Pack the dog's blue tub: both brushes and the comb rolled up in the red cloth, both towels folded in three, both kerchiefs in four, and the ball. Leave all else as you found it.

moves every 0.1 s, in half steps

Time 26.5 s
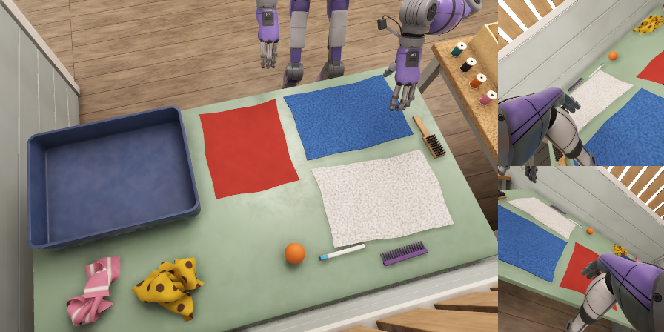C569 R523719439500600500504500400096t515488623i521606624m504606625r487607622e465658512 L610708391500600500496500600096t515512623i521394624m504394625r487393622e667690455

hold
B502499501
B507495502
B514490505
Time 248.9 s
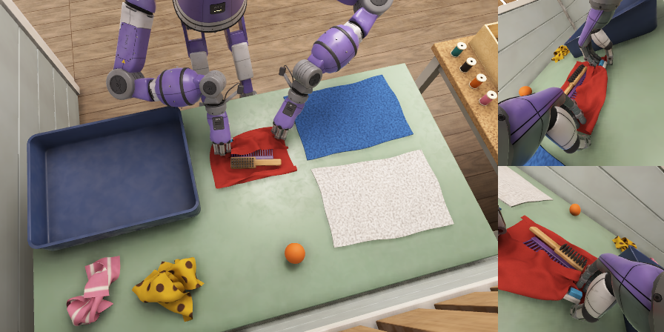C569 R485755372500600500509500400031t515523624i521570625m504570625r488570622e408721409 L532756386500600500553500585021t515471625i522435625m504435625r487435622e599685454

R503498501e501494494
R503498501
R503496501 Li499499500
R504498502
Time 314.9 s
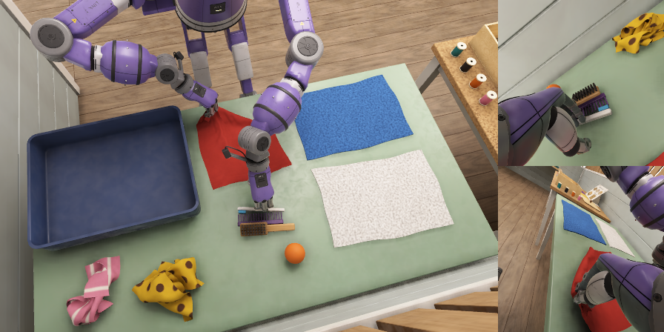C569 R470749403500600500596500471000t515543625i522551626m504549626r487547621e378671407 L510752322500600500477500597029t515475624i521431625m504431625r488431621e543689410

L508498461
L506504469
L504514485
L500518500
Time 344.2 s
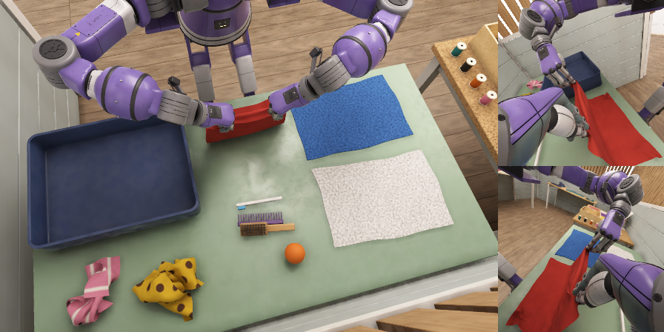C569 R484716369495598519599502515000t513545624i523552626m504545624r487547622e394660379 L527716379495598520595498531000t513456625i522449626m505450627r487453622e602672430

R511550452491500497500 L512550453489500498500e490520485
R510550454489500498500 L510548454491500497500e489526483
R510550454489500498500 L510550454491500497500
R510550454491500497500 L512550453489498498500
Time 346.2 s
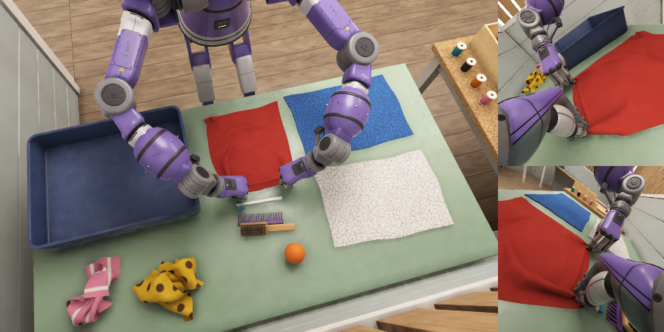C569 R493756329500600500599500515000t513546624i523552626m504545624r487547622e419683369 L536756339500600501595500531000t513456625i522449626m505450627r487453622e583692411

hold
Rt506532482i496476488 Lt506464481i497523489
R499502498t504520489i497485493m500500498r500506500 L502502499t505476489i498514494m500505496r499494501
Rt502496498i498504498m499513501r499514501 L502504499t503502498i499495499m499491500r499482502
R500504500t502478501i499516500m499522502r499522500 Lt502520500i499483500m499483499r500480501
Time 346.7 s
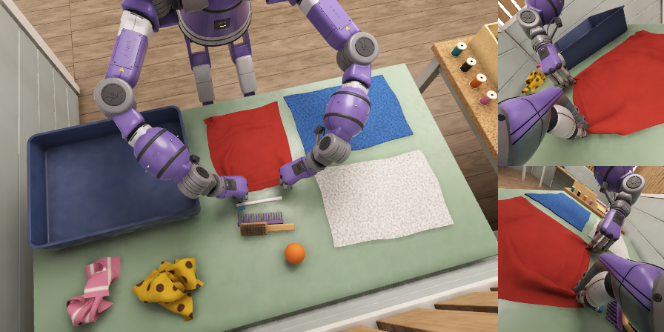C569 R493756329500600500599500515000t513546622i523554626m504549624r487553622e419683369 L537756339500600500595500531000t513456624i522447626m504447627r487445623e583692411

R497504499t502475502i498520500m500518502r501515500 L503504501t502523500i499481499m500484499r501488499
Rt501479501i498518499m501515500r501510499 Lt501520500i500482499m500486499r501491498
R494504499t500492500i499513498r501505499 L506502501t500508500i500487499m501488499
R492504498t500499500i499507499m500504500 L508502502i500492499m500494500e506492506
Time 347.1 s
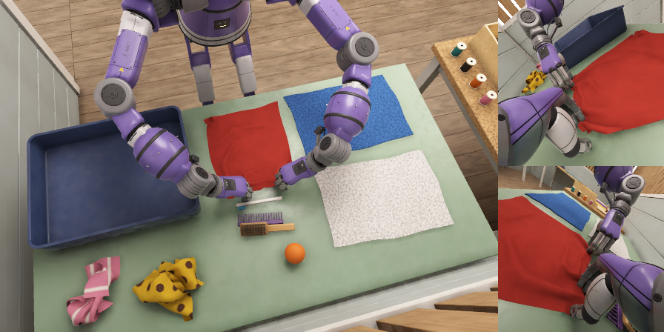C569 R492756329500600500599500515035t515522624i520574624m504570625r488570621e419684369 L537757339500600500595500531036t515477624i521426625m504428625r488430621e583692412

R489502498i500500501 L509502503t500501500i500499500m500500501
R490502500t500506500i501499501m500499500r500498500 L509502503i500505501m500503500
R492504498t501514498i501493500m500497499 L509502503500500500500t500497500i500500501m500501500
R492504498t502521494i500489498m500494498 L509502503t501484497i500505500m500503499r500501500
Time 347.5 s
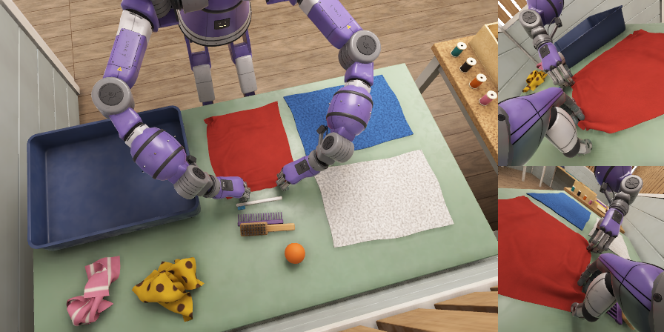C569 R490756328500600500599500514028t515529624i521575625m504570625r488570621e417684370 L539756340500600500595500531035t515477624i521425625m504428625r488428621e584691412

R492504498t501517495r500498500 L508502502t502473492i500511497m500506498
R492502498t500505499i500496500m500496500r500497500 L508502502t502475492i500514497m500507498r500502500
Rt499495503i500500501m500499501r500497500 L506502501t499515503i500500501m500499501r500499500
R497500499t499492503i500501501r500497500
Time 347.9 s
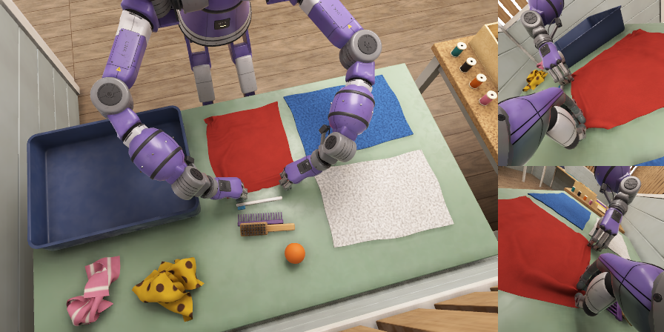C569 R489757328500600500599500515009t516542621i521567624m504565624r488567621e416684370 L541757340500600500595500531008t516456619i521434624m504433624r488430621e585691413

R497502499t499494502r500497500 Li500494502
Rt500496501m500499500r500497500
Rt500497501i500501500 Li500495501
Rt500497501
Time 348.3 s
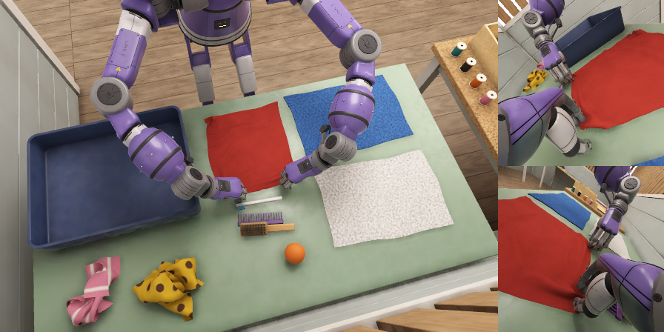C569 R489757328500600500599500515017t515535623i520568625m504564624r488563621e416684370 L541756340500600500595500531033t515477624i521429625m504429625r488428621e585691413

Rt500497501i500502501m500500501
Rm500501501
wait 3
R500486500t500497501i501502500m500501500r500501501 L500486500t500504500i500493500m500496500r500496500
R500468500t500488502i501509501m500509501r499510501 L500466500i501492500
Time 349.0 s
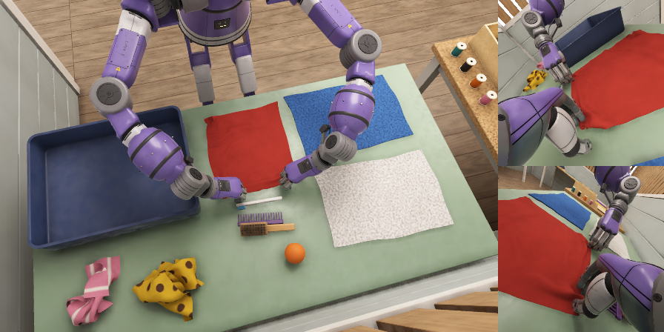C569 R488756328500600500599500515020t515532624i521570625m504565625r488563621e416683370 L541756341500600500595500531036t515478624i521426626m504428625r488427621e585691413

R502452499t500478501i500515500m500519500r500516501e492468496 L499454498i500497500
R501452502500502500500t500477500i500516500m500519500r500521500 L499454498500496500500i500502500
R498458504500512500500t500484499m500514499r500516499 L496458491500484500500m500499500
R493464504500520500500 L493460483500472500500
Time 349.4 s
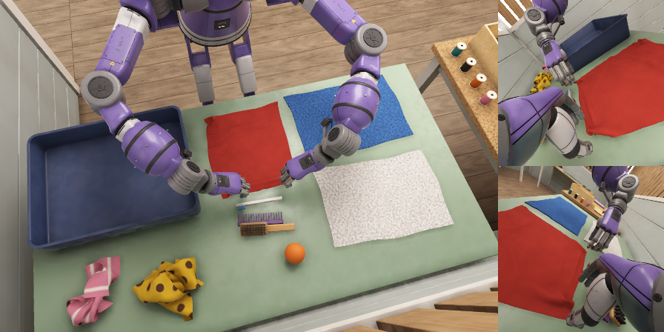C569 R488746328500600500599500511063t515508625i521587626m504586625r487585622e412677370 L540746339500600500593500536041t515481624i521424626m504425625r487424621e588686414

R493472504500522500500 L493472483500468500500e508474502
R493478504500524500500 L494478480500466500500
R494484506502524499500 L494484480500468500500
R493486507502522499500 L492486481500468500500
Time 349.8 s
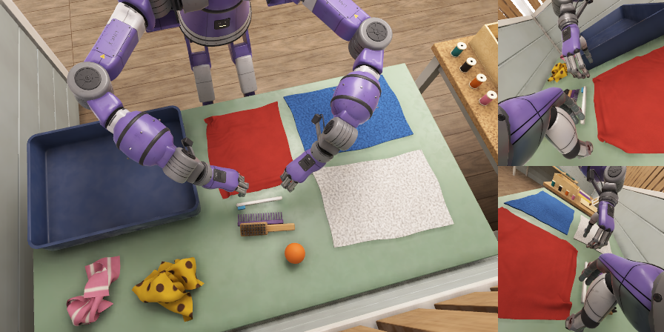C569 R487741330500600500600500493067t515506624i521588626m504589625r487588621e407672372 L539741335500600500581500558042t515481624i521425626m504425625r487424621e589682414

R492484506500524500500 L493486478498466501500
R493486507500524500500 L493490478500466500500
R493486507500524500500e486470507 L490494478500468500500
R492486506500524500500e484468508 L488498475500466500500
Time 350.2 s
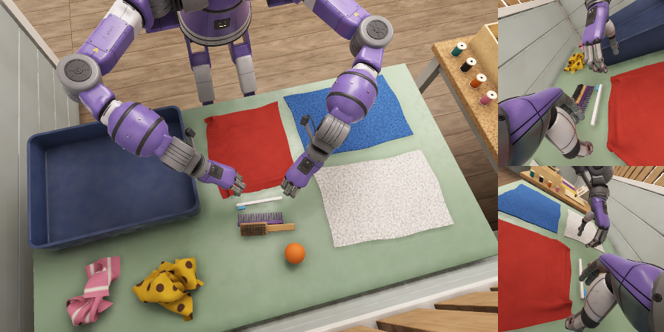C569 R485738331500600500597500475067t515506624i521588626m504589625r487588621e403666374 L537738331500600500564500577042t515481624i521425626m504425625r487424621e588679412

R490486507500524500500e487470509 L489500473500466500500e486486483
R488486508500526500500e488470511 L488500472500466500500e482484481
R490484507500526500500 L487496470497468499500
R487490509500526500500 L488504472500468500500
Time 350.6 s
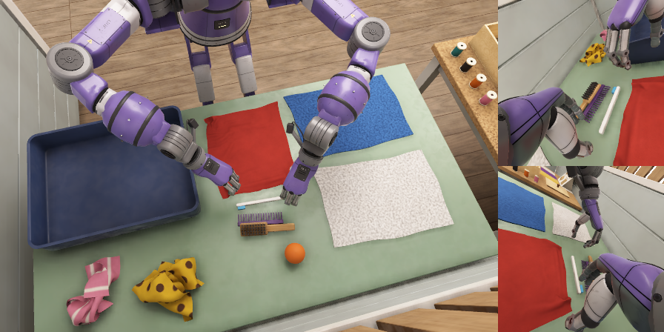C569 R483735333500600500590500457067t515506624i521588626m504589625r487588621e400660376 L534738325500600500543500590042t515481624i521425626m504425625r487424621e584676408

R488488508500526500500 L488500467500466500500
R487490509500526500500 L485502467500466500500
R486490507500526500500 L484502465499466498500
R484492508503526501500 L484504465499466498500
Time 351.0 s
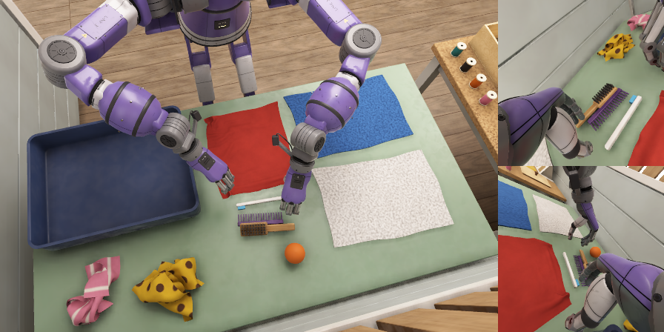C569 R480732334500600499580500440067t515506624i521588626m504589625r487588621e397657378 L531739317500600500519500598042t515481624i521425626m504425625r487424621e577677403

R487492509503526501500e488496508 L484504465500468500500
R488494508500524500500e488494508 L483504468500470500500
R492496506500516500500 L489504481499482498500
R497500502500506500500
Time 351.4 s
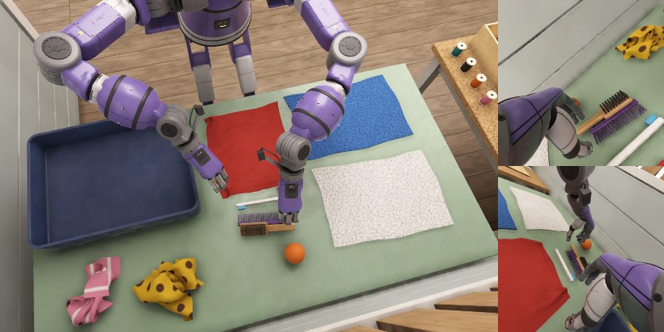C569 R477731336500600500569500427067t515506624i521588626m504589625r487588621e395656380 L528739311500600500498500600042t515481624i521425626m504425625r487424621e569677397

L500500500498498501500
hold
L500500500
R494498499500502500500 L496502498
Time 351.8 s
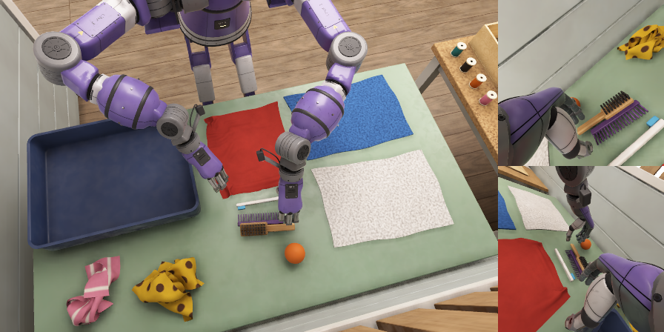C569 R477731336500600500569500427067t515506624i521588626m504589625r487588621e395657380 L528739311500600500497500600042t515481624i521425626m504425625r487424621e569678398

R469486497500514500500 L477502484502500499500
R443472495500526500500 L457504471502498499500
R431468494500532500500 L444508463
R433470494500530500500 L443512462500496500500e422506473
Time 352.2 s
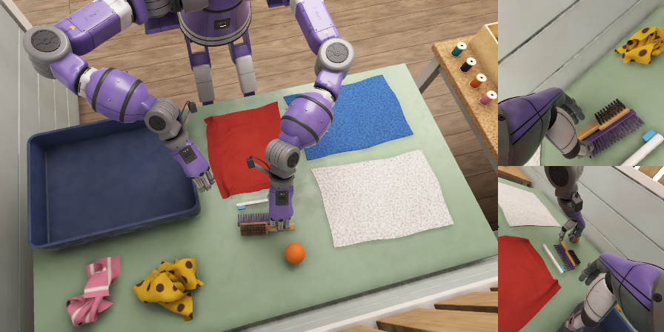C569 R467726335500600500556500417067t515506624i521588626m504589625r487588621e387656385 L520740305500600501496499600042t515481624i521425626m504425625r487424621e559679393

R457480497500520500500 L451518463
R482492498501508502500 L462524468
R494498499501502502500 L474530479497500499500
Re500494500 L485532488
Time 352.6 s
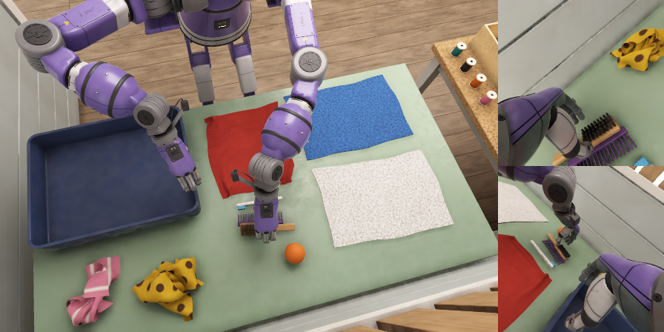C569 R461723335500600500548500412067t515506624i521588626m504589625r487588621e383657389 L511746299500600501495499600042t515481624i521425626m504425625r487424621e543682390

L494530494
L499524498
R500502500 L500528500
L502522499
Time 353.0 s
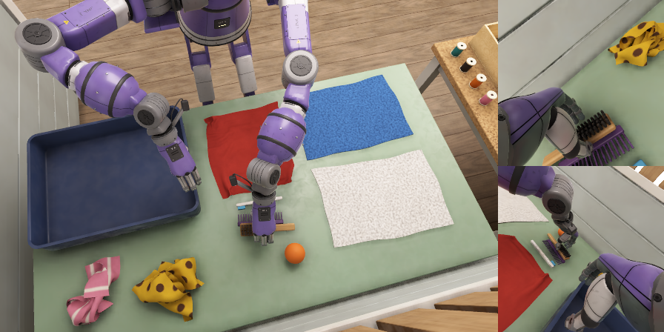C569 R461723335500600500548500412067t515506624i521588626m504589625r487588621e384656389 L511752298500600500495500600042t515481624i521425626m504425625r487424621e538686390

L500514500
hold
hold
hold
Lt500495500i500506500m500505500r500505500
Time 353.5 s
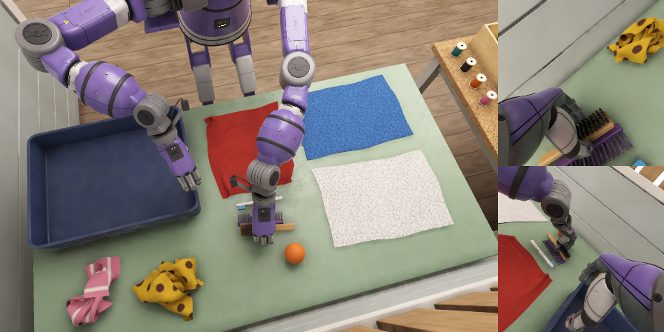C569 R461723335500600500548500412067t515506624i521588626m504589625r487588621e384656389 L511753298500600500495500600041t515481624i521425626m504425625r487424621e537687390

L500500500
Li500506500m500505500r500505500
Lt500499500i500502500m500501500r500506500
Lt501491498i500506498m500502499
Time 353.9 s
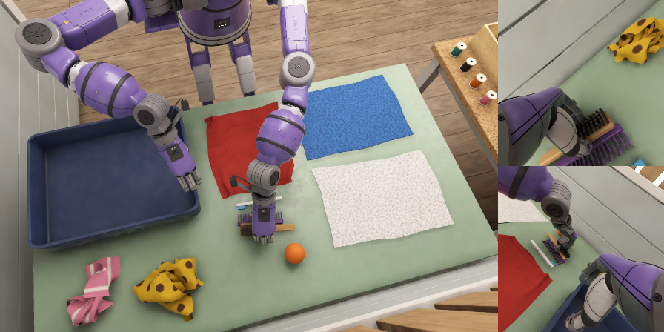C569 R461723335500600500548500412067t515506624i521588626m504589625r487588621e384656389 L511753298500600500495500600035t515479625i521430626m504429626r487431622e537687390

Lt502482496i500509497m500504498r500503500
Lt502480495i499510497
Lt501485496i499508498m500503499
Lt501486497r500502500
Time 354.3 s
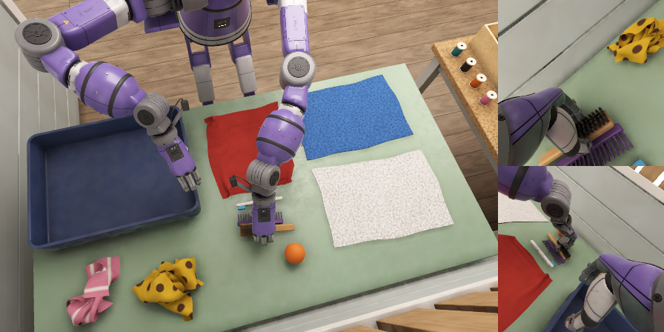C569 R461723335500600500548500412067t515506624i521588626m504589625r487588621e384656389 L511753298500600500495500600033t515477624i521430625m504429625r487433622e537687390

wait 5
Lt500486497r501502499
hold
hold
hold
Rt500506500i500496500m500495500r500495500 L502486499
R502500499 L502472499
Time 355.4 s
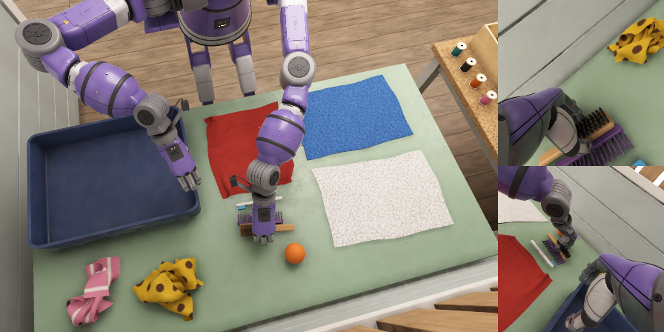C569 R461723335500600500548500412065t515507624i521587626m504587625r487587621e384656389 L511752298500600500495500600033t515477624i521430625m504429625r488434621e538686390

R503500498i500496500m500495500r500495500 L503464501
R507502496500502500500t500501500i499500500m501500500r500497500 L507462507
R513502487500506500500t500509500i500495500m500498500 L529454521500498500500
R518504480500508500500t500501500i500498500m500498500 L547450538
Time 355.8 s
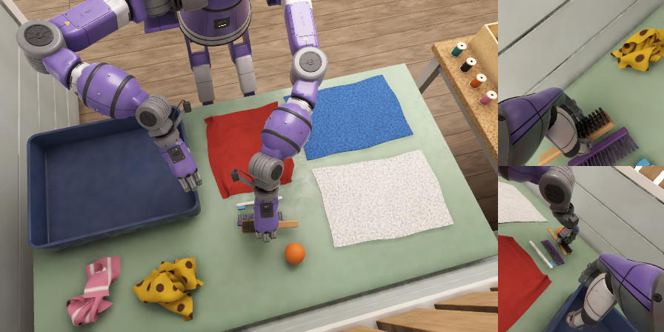C569 R462724333500600500546500411055t515513625i521583626m504584625r487582621e386656387 L513744300500600500494500600033t515477624i521430625m504429625r488434621e547681391

R523506477500510500500t500508499i500495500m500497500 L559454547501496502500t500484496i500510498m500504499e602462523
R525508476500512500500t500497500i500499500e535492474 L561460555503496501500t500482495i500511498m500505499
R526510475500512500500 L563468561503496501500t501480495i500512498
R533508473498512501500i500501500 L563472564500496500500i499512497
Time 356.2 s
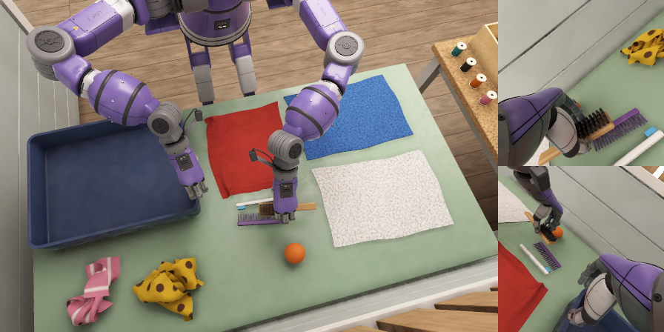C569 R468725328500600501538500408051t515514624i521580626m504581625r487582621e393655381 L526735312500600500492500600032t514477624i521430625m504429625r488434621e569675397

R545514470498514501500 L564480570502496499500e581480552
R557518466499516498500 L565486574503496501500e578482558
R565520468500518500500 L564490577503496501500e574486563
R571524466500518500500 L563492583503496501500e571490570
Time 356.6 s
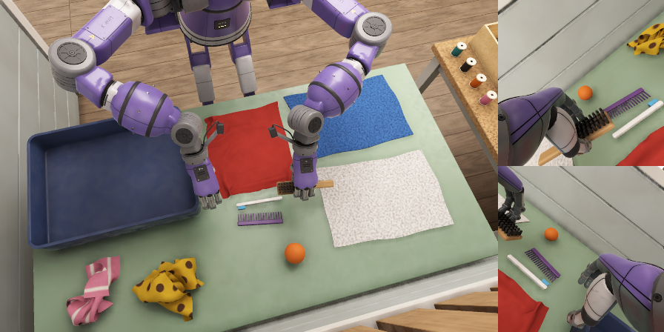C569 R479729321500600501527501404053t515513625i521580626m504581625r487582621e407656373 L540731327500600499489501599032t514477624i521430625m504429625r488434621e586671409

R577526467498516501500 L562492584503496501500e564492573
R580528468497516499500 L558494586503496501500e561494579
R581534467497516499500 L555498586e555496581
R578538469500516500500 L552500583e546498582
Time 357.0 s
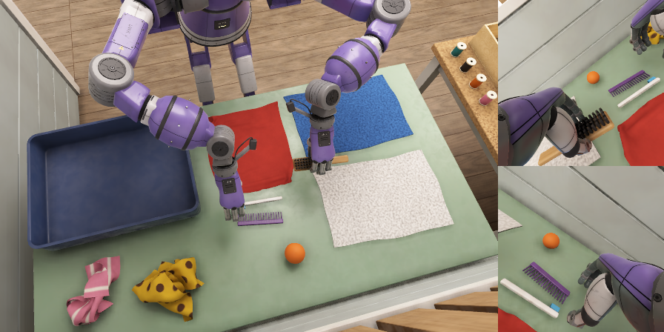C569 R496735313500600500515500401053t515513625i521580626m504581625r487582621e428661366 L553730346500600500486500599032t514477624i521430625m504429625r488434621e600670427

R570538475500512500500 L540498574e537496576
R558540478497508499500 L531500564
R546548483497506499500 L523504555
R540544485 L517498544500498500500
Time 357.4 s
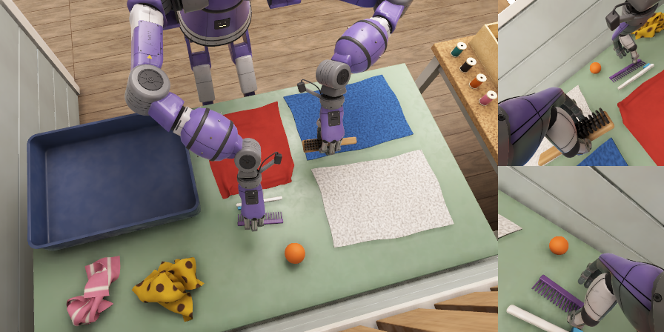C569 R510745308500600500507500400053t515513625i521580626m504581625r487582621e445669365 L560729360500600500486500599032t514477624i521430625m504429625r488434621e607670441

R523528492 L511500527
R508510497
hold
R498502501500502500500
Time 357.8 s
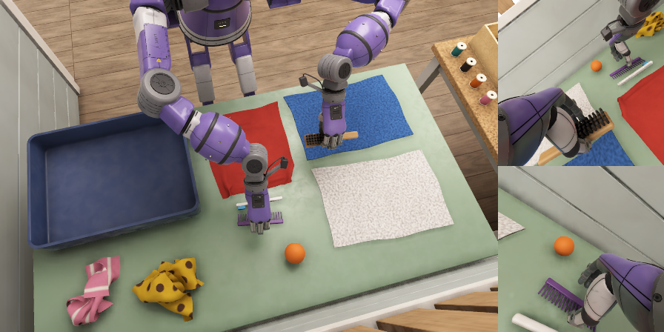C569 R513748307500600500507500400053t515513625i521580626m504581625r487582621e449672366 L562729364500600500485500599032t514477624i521430625m504429625r488434621e608670445

hold
R500500500500500500500
hold
R499502498
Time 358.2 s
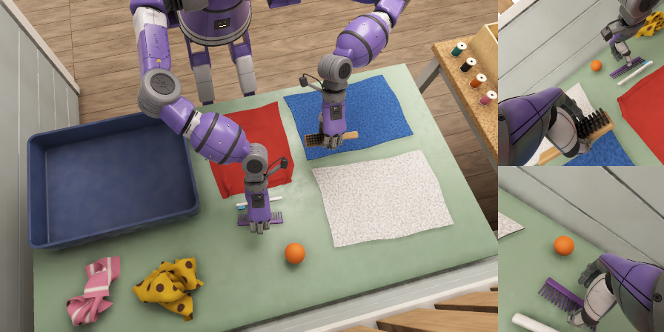C569 R513748307500600500507500400053t515513625i521580626m504581625r487582621e449672366 L562730364500600500485500599032t514477624i521430625m504429625r488434621e608670445

R499516498
R500530500
R500530500
R502522499
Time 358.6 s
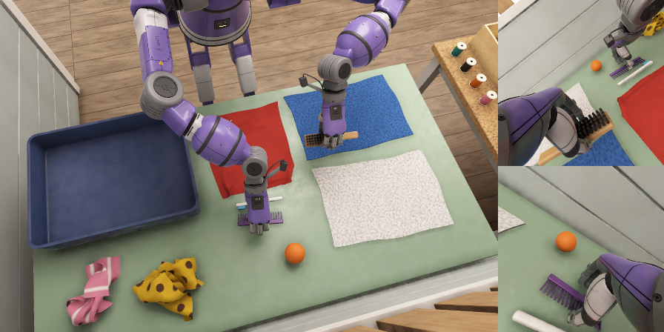C569 R513753307500600500507500400053t515513625i521580626m504581625r487582621e450675366 L562730364500600500485500599032t514477624i521430625m504429625r488434621e608670445

R500518500 Lt503480495
R500516500
hold
R500504500
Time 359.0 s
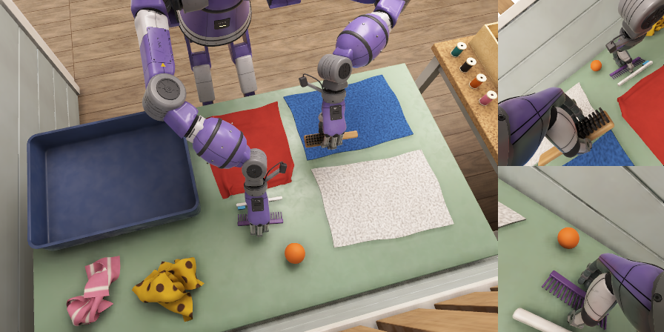C569 R513756307500600500507500400053t515513625i521580626m504581625r487582621e451678367 L562730364500600500485500599032t515477624i521430625m504429625r488434621e608670445

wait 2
Rt500503500i500497500m500497500r500497500
Rt500505500i500495500m500495500r500495500
Rt500505500i500495500m500495500r500495500
Rt500504500i500494500m500495500r500495500
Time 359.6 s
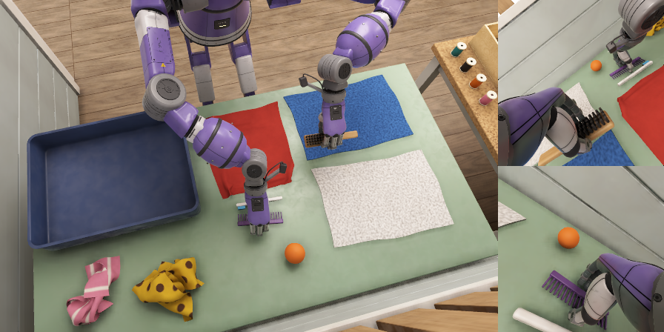C569 R513756307500600500507500400044t515517625i521576626m504576625r487577621e451678367 L562730364500600500485500599032t515477624i521430625m504429625r488434621e608670445

Rt500504500i500494500m500495500r500495500
Rt500504500i500494500m500495500r500495500
Rt500504500i500494500m500495500r500495500
Rt499505500i500494500m500495500r500495500
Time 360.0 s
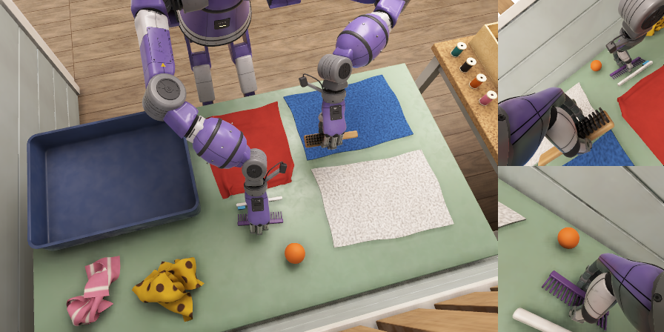C569 R513756307500600500507500400035t515520625i521570626m504570625r487571621e451678367 L562730364500600500485500599032t515477624i521430625m504429625r488434621e608670445

Rt499500500i500499500m500498500r500495500
Rt500507499i500495499r500494500
Rt501514497i500492498m500498499r500496500
Rt502518495i500490497m500497498r500498499 Lt501480495i500512497
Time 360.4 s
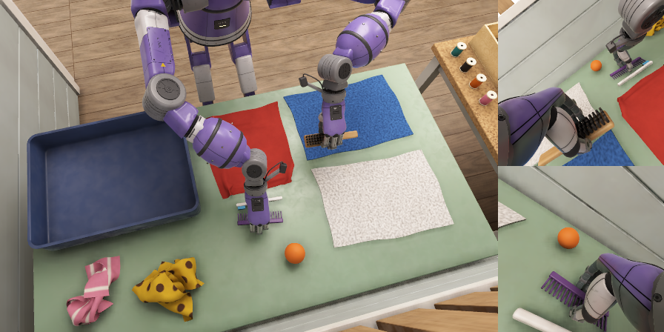C569 R513756307500600500507500400032t515521625i521568626m504569625r487567622e451678367 L562730364500600500485500599032t515477624i521430625m504429625r488434621e608670445

Rt501511497i500494498m500499499
Rt500508499i500493499m500498500
Rt500509499i500493499m500497500
Rt500511498i499492498
